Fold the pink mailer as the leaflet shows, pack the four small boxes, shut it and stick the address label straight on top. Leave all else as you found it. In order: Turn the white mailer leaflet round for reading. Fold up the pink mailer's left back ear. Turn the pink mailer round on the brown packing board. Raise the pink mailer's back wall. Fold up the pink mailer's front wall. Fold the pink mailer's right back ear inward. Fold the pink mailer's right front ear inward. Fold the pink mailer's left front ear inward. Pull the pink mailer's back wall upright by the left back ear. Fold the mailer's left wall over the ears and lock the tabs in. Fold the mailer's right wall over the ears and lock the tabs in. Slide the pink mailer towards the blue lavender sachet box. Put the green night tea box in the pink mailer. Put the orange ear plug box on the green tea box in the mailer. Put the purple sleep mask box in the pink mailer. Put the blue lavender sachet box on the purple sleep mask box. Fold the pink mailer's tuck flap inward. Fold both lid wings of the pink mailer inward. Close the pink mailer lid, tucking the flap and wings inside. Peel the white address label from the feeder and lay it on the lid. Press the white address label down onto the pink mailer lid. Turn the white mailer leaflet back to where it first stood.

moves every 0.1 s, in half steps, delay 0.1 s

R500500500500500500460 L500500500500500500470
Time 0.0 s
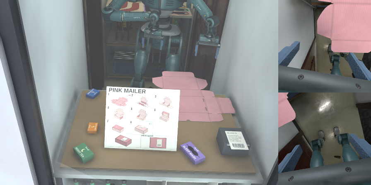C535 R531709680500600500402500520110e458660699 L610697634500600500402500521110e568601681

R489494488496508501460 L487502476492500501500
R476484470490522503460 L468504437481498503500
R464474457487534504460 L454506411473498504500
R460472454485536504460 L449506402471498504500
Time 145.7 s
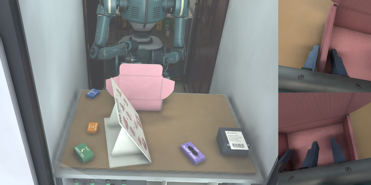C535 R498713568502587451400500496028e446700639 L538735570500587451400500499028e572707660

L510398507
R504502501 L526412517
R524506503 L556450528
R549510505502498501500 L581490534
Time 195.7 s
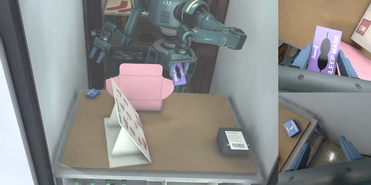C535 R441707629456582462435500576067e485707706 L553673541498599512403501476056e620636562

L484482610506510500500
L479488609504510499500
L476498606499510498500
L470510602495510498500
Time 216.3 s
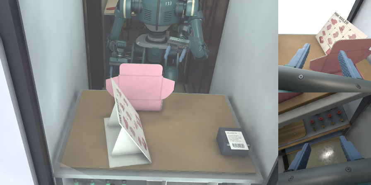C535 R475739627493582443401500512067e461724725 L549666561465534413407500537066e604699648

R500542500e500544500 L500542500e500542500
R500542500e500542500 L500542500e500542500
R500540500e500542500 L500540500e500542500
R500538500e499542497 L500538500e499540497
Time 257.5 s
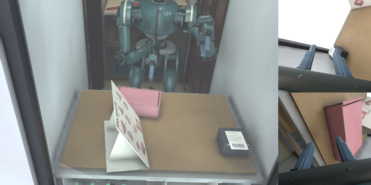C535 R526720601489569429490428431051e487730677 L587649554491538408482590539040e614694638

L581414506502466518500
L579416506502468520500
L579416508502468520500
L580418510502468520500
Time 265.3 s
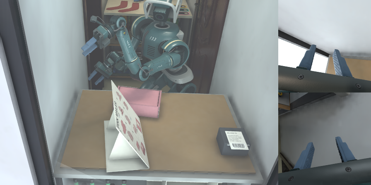C535 R435748631433569472436428473051e480757704 L444645531434541437494580560040e508692571

E594487
E559492
hold
hold
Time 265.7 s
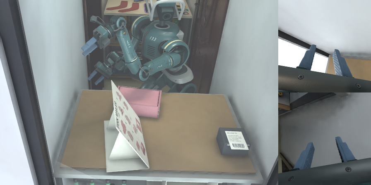C535 R435748631433569472436428473051e480757704 L444645531434541437494580560040e508692571

hold
hold
hold
hold
L534496463496486499500
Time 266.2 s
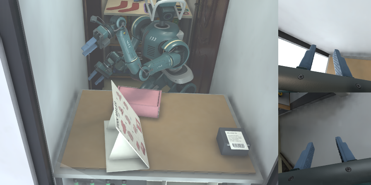C535 R435748631433569472436428473051e480757704 L444645531434541437494580560040e508692571

L566492426495472497500
L589494409493464494500
L590500413493464494500
L594506421494462492500
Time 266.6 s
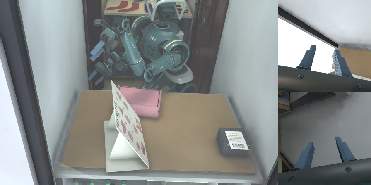C535 R435748631433569472436428473051e480757704 L458644517448540424485583554040e513691567

L598510424494462492500
L599514428496462491500
L600520431498462491500
L602524433500460492500
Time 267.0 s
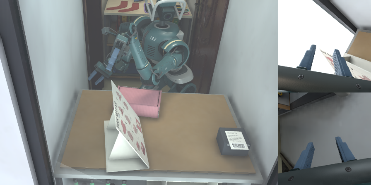C535 R435748631433569472436428473051e480757704 L478646501473540412476585546040e522692561

L603526435501462490500
L604530440502464490500
L603532444502464490500
L602536447504464491500
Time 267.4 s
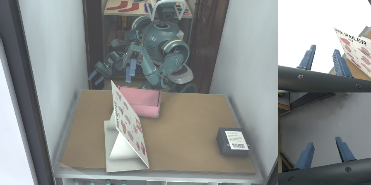C535 R435748631433569472436428473051e480757704 L500652488500541409470587539040e531695556

L603538450505464489500
L604542454507466489500
L604544456507466489500
L603546460507466489500
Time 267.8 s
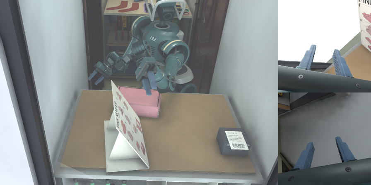C535 R435748631433569472436428473051e480757704 L522660478526544414467588535040e541697552

L602550464507466489500
L603554468507466489500
L601556474507466487500
L600558478505468487500
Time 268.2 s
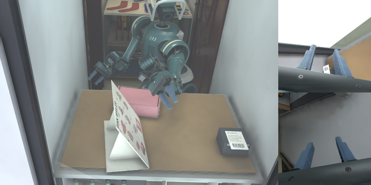C535 R435748631433569472436428473051e480757704 L543671471549545425466589531040e551700550

L599562484503468486500
L600564488502466486500
L597566494502466486500
L595568501500466485500
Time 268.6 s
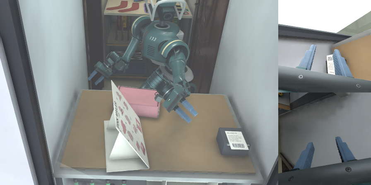C535 R435748631433569472436428473051e480757704 L564684468570540441469592525040e561704550

L594570505498466485500
L592572511496464484500
L589572514493464486500
L586572518491466485500
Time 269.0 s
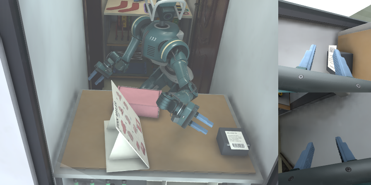C535 R435748631433569472436428473051e480757704 L584698470587530460474595515040e572709551

L578566518489468487500
L548544512494478492500
L517516506499492498500
hold
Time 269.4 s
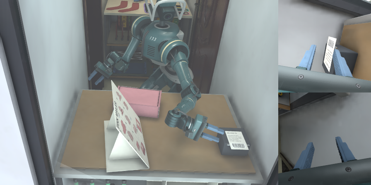C535 R435748631433569472436428473051e480757704 L597709472595521476480598505040e576712553

hold
hold
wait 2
L500502498
hold
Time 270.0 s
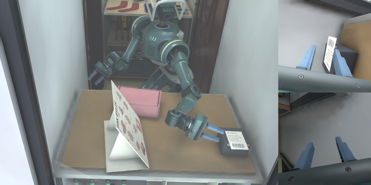C535 R435748631433569472436428473051e480757704 L597709473595521475480598505040e577712553

hold
hold
L511532488497502489482
L524560477495502480480
L533562475496502483500
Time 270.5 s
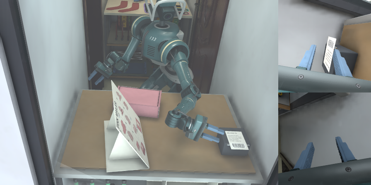C535 R435748631433569472436428473051e480757704 L598711472595518475482598504039e576713553

L538534481497502489500
L541512486
L540504488
L540500489
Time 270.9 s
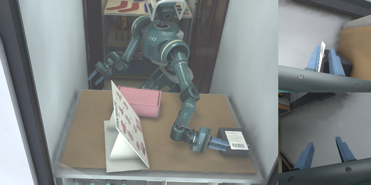C535 R435748631433569472436428473051e480757704 L606720467596508473492600502020e576716553

L538500489
L525500492
hold
hold
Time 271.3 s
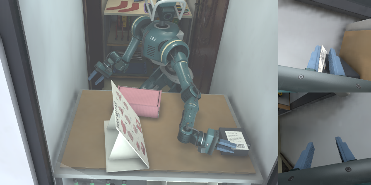C535 R435748631433569472436428473051e480757704 L613720465596509473492600502020e577714553

hold
L500500500500500500480
hold
hold
hold
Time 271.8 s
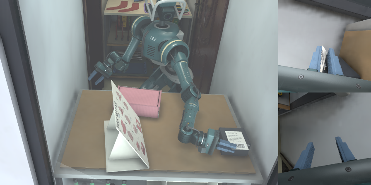C535 R435748631433569472436428473051e480757704 L613720465596509473492600502010e577714553

hold
hold
L498494500
L499482496
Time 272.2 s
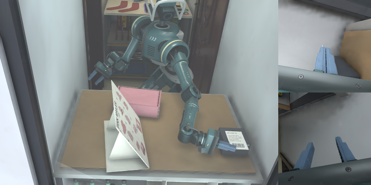C535 R435748631433569472436428473051e480757704 L613720465596509473491600502000e577714553

L498470493
L495466495
L486458497
L477450500
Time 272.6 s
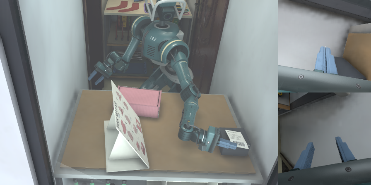C535 R435748631433569472436428473051e480757704 L612715464596509473491600502000e576712552

L470444503
L470444503
L477454502
L487476501
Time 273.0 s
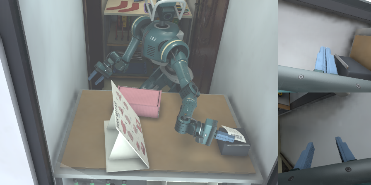C535 R435748631433569472436428473051e480757704 L607704465596509473491600502000e573709551

hold
hold
L500502500
hold
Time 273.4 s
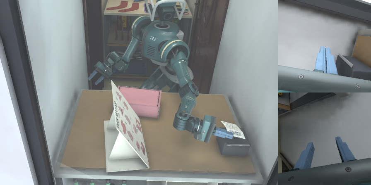C535 R435748631433569472436428473051e480757704 L605701465596509473491600502000e572708551

R500498500 L500498500
R500488500e500488500 L500488500e504486501
R500474500e500474500 L500474500e504472501
R500460500e500462500 L502460500e504460501
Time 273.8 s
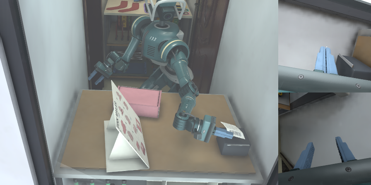C535 R435747631433569472436428473051e480757704 L605700465596509473492600503000e573707551

R500452500e499456498 L500452500e500456500
R500448500e497452495 L500448500e500454500
R500452500e499454498 L500452500e500456500
R500458500e500456500 L500456500e502458500
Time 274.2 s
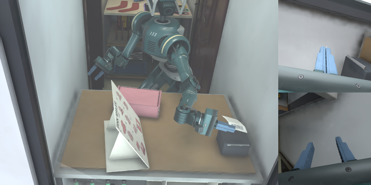C535 R435737631433569472436428473051e480748703 L605691465596509473491600502000e573698551

R500460500e500458500 L500460500e502458500
R500458500e500458500 L500458500e500458500
R500456500e500458500 L500458500e500458500
R500456500e500458500 L500458500e500458500
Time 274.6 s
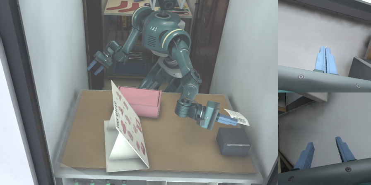C535 R435728631433569472436428473051e480739703 L605682465596509473492600502000e573689551

R500460500e500458500 L500460500e500460500
R500460500e500458500 L500458500e500460500
R500460500e500458500 L500460500e500460500
R500460500e502458500 L500460500e502458500
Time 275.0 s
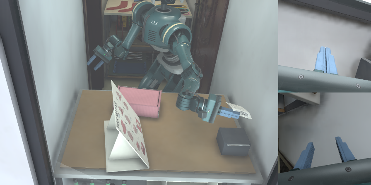C535 R435719631433569472436428473051e480730703 L605673465596509473491600502000e573680551

R500462500e501458502 L500460500e502458500
R500468500e503460505 L500466500e502460500
R500478500e503472505 L500478500e500472500
hold
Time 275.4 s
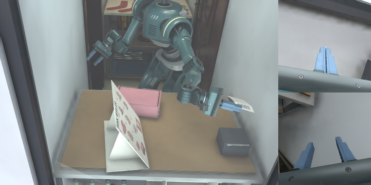C535 R435711631433569472436428473051e480721703 L605665465596509473491600502000e573671551

hold
hold
hold
L453490496506514501500
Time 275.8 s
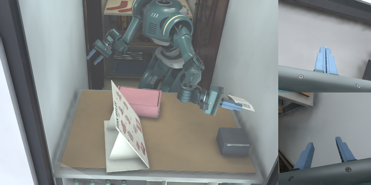C535 R435711631433569472436428473051e480720704 L605664465596509473491600502000e573670551

L407482493510528502500
L382480495514536503500
L382480495514534503500
L381480497514534503500
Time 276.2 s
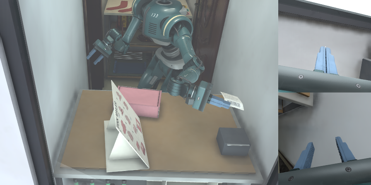C535 R435710631433569472436428473051e480720704 L590661464590512459491599510000e573672551

L381480499514536503500
L382482503513536505500
L383482507513536505500
L382484511513536505500
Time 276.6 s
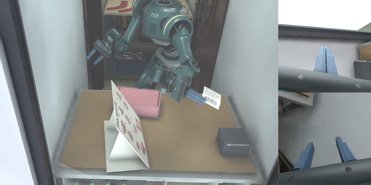C535 R435710631433569472436428473051e480720704 L565657464577520439492597522000e567674551

L381484515513538507500
L384486520513538507500
L384488524513538507500
L387490531510536509500
